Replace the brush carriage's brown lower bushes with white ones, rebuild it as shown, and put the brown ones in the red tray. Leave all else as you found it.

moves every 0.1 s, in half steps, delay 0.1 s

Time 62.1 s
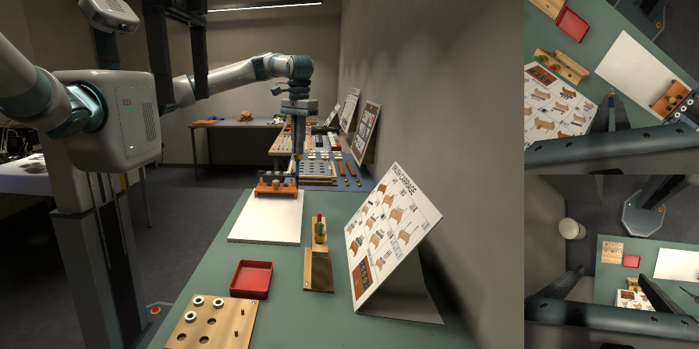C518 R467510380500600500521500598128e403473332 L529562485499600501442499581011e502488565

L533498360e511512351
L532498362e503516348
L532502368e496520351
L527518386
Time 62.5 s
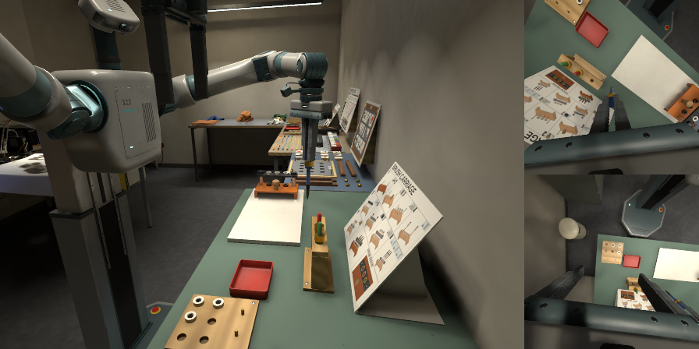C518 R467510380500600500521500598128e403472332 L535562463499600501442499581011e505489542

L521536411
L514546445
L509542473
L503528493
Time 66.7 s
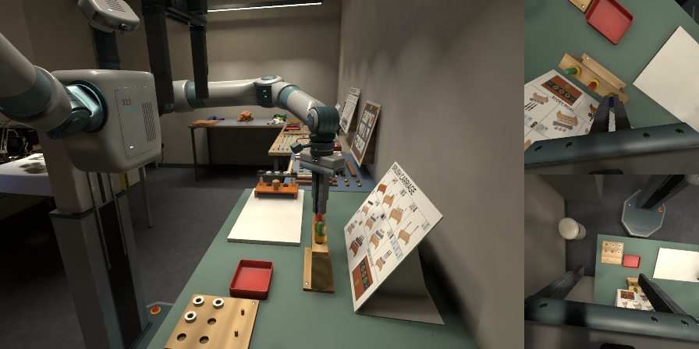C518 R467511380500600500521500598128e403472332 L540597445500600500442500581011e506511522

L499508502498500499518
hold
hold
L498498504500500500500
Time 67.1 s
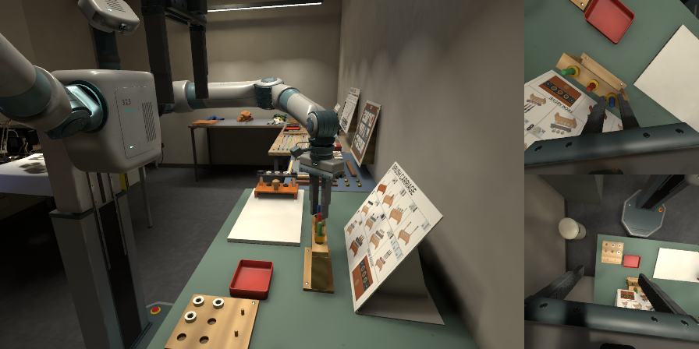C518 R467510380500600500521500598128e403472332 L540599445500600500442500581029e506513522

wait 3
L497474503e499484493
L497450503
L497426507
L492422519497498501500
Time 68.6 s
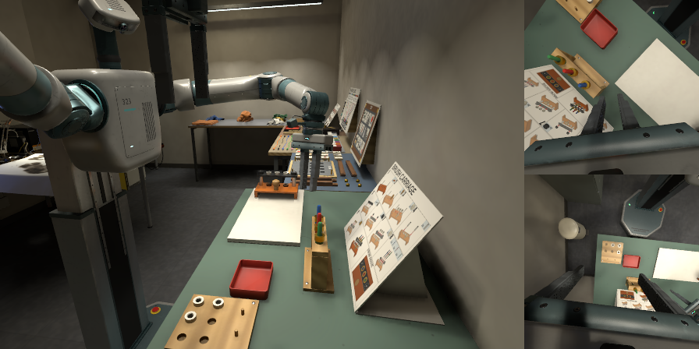C518 R467510380500600500521500598128e403472332 L534587470491598482432507573029e507507560

L465508639473480519500
L466508642473482519500
L466508642473482519500
L467508640471482518500e412536652
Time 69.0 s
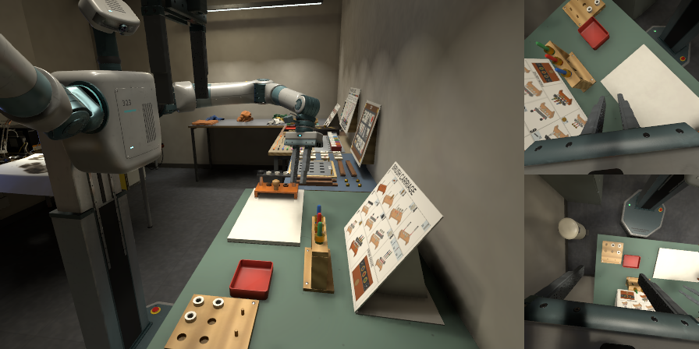C518 R467510380500600500521500598128e403473332 L529589492485593466424511564029e498514589

L467508640471482518500e407534639
L468508638471482518500
L469506639473482519500
L469506639473482519500
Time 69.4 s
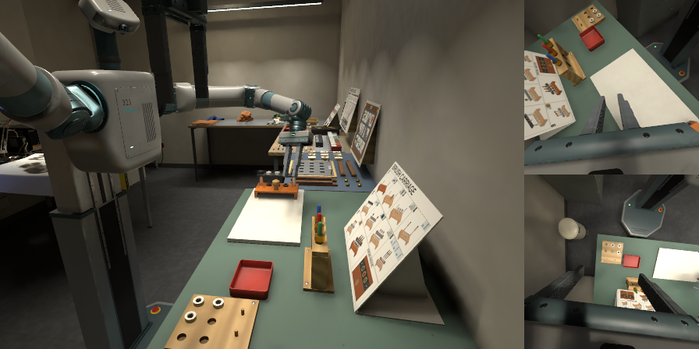C518 R467510380500600500521500598128e403473332 L524590514480585450417512554029e483520613

L469504639474482517500
L469506639474482517500
L469504639474482517500
L469504641473480519500
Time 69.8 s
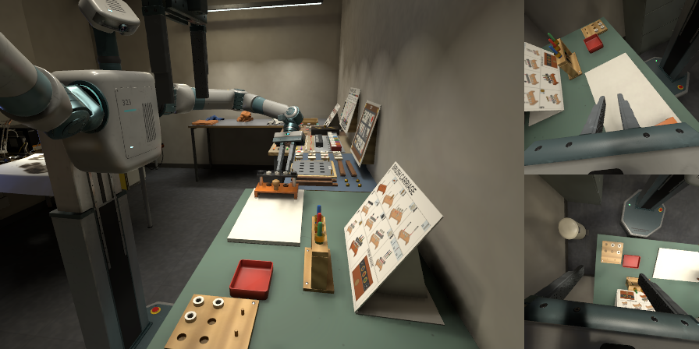C518 R467510380500600500521500598128e403473332 L519591535478574436411512544029e466524629

L471504639471480518500
L471504639471482518500e427500542
L471504639472482517500e442498532
L471506639474482517500
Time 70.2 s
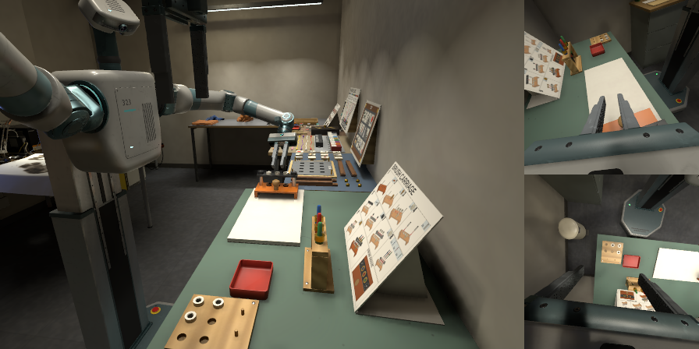C518 R467510380500600500521500598128e403473332 L514592558479561423406508533029e452526638

L473516636474482517500
L474528628474482517500
L479546599478486512500
L483558569484490508500
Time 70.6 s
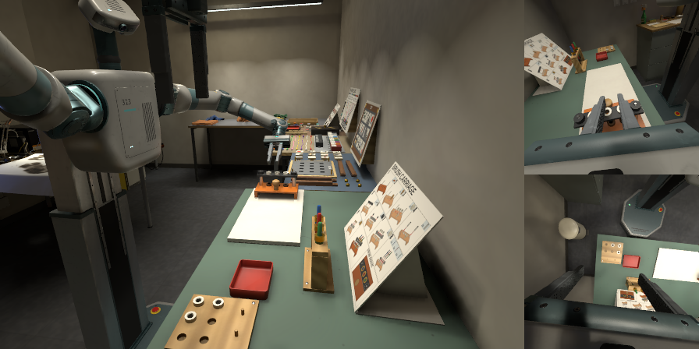C518 R467510380500600500521500598128e403473332 L510595579482547413403504522029e445526641

L487568542489494506500
L490576524491496505500e524560477
L491588507494498504500e528572473
L492584499495498502500e524572473
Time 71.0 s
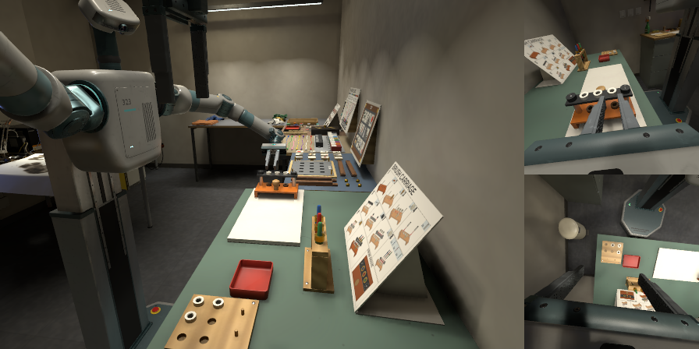C518 R467510381500600500521500598128e404473332 L508605589485538409401501517029e447532639

L494572493e519560475
L496548494
L498526495500500500500
hold
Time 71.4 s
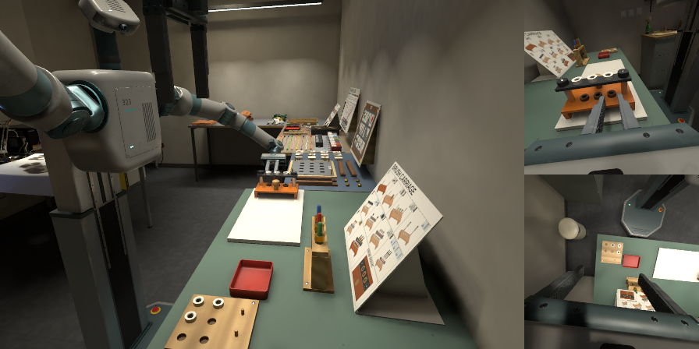C518 R467510381500600500521500598128e404473332 L507617589485535408401500516029e450542636

hold
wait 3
L496496498
L498496495
hold
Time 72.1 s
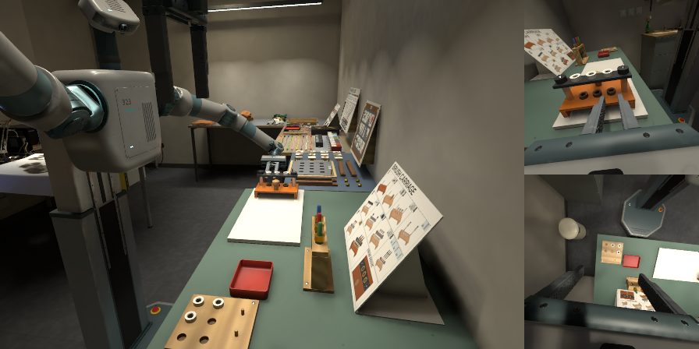C518 R467510381500600500521500598128e404473332 L507618589485536408401500516029e451543635

L498496495
hold
hold
hold
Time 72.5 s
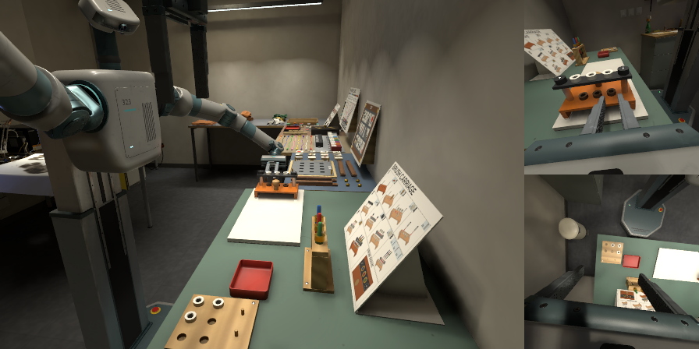C518 R467510381500600500521500598128e404473332 L507618588485536408401500516029e451543635

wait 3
L494500483
L492500467e490506504
L491502453e485508505
L490500451e483512506
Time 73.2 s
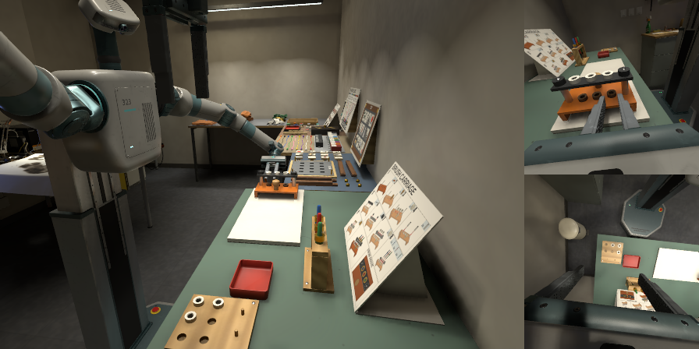C518 R467510381500600500521500598128e404473332 L507618585485536408401500517029e450543635

L490500455e485510505
L491500459e488508504
L490500466e490506503
L493498469e493506501
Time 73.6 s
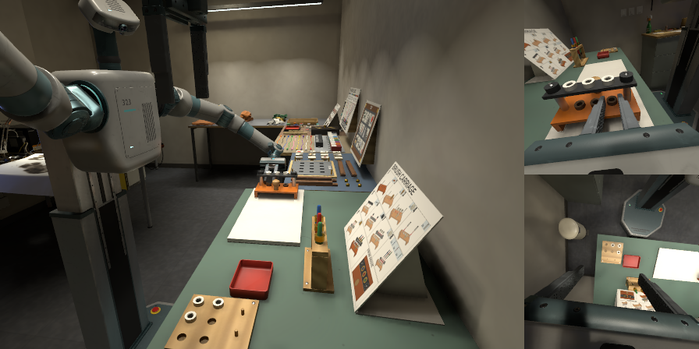C518 R467510380500600500521500598128e404473332 L506619578485536408401500516029e447544637

hold
L496498488
hold
hold
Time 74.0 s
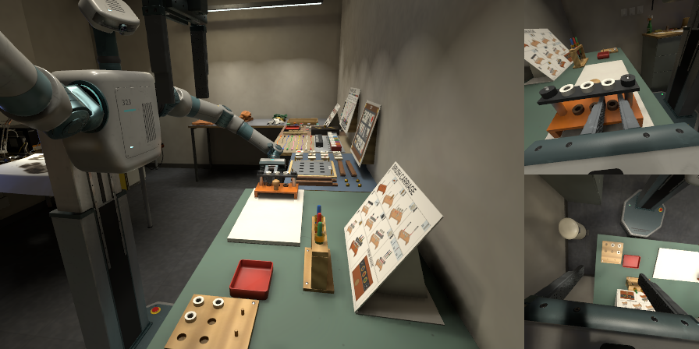C518 R467510380500600500521500598128e404473332 L505619575485536408401500516029e446545637

hold
L498498499500500500471
hold
hold
hold
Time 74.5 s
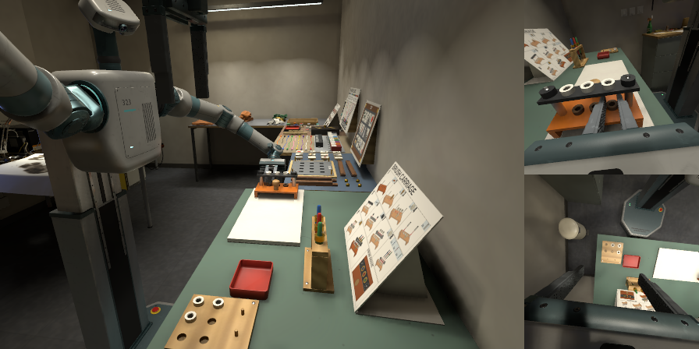C518 R467510381500600500521500598128e404473332 L505619575485536408401500516025e446545637

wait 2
L498492499
L498486499
L498482499
L498482499
L496486498
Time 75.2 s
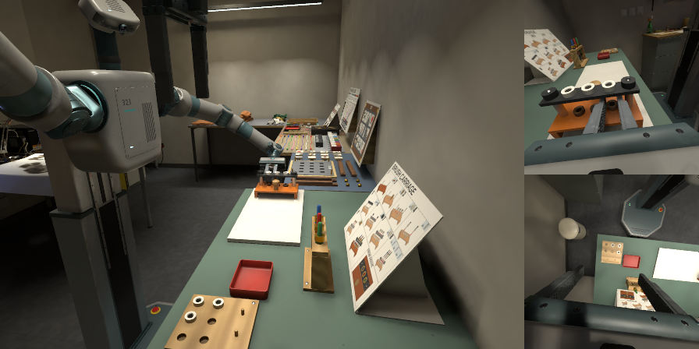C518 R467510381500600500521500598128e404473332 L505617575485536408401500516025e446544637

L497492501
L501494520
L506496543
L510492567
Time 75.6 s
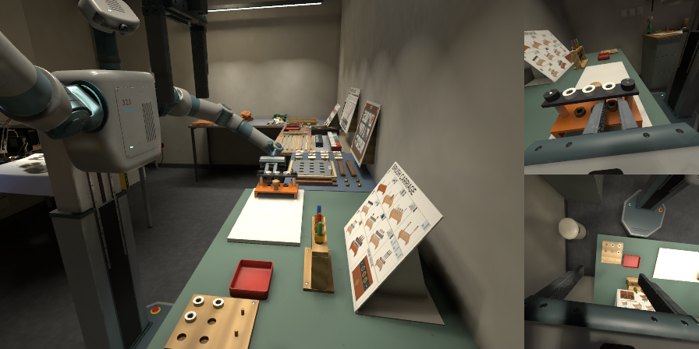C518 R467510380500600500521500598128e404473332 L506616576485536408401500516025e446543638

L511484578
L510458567503500499500
L506428548
L502398520505500498500
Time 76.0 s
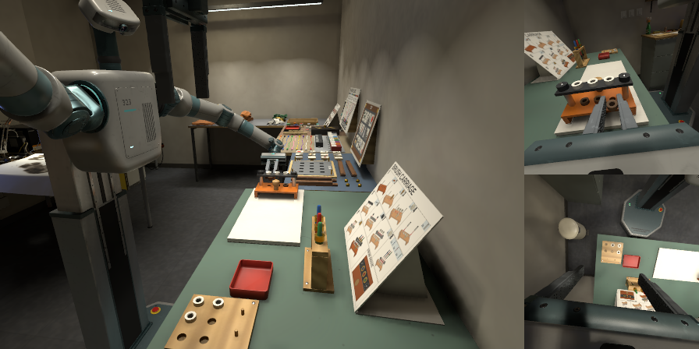C518 R467510381500600500521500598128e404473332 L507613588485536408401500516025e446544637

L499384493507502499500
L493398454510502497500
L489426416512504498500
L485458384512504496500
